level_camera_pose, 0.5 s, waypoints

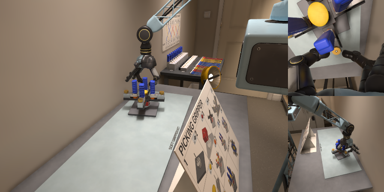R 2 381 964, 0 100 0, -81 0 59, 32, tips 0 -29 158, 30 124 157, 0 26 160, -30 123 159. Camera 505, -2 43 90, 100 4 0
R500595491500600500419500559032t500500500i500500500m500500500r500500500

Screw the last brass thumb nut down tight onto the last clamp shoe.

R500595491500600500414500551016t500507500i500500501m500491500r500502498
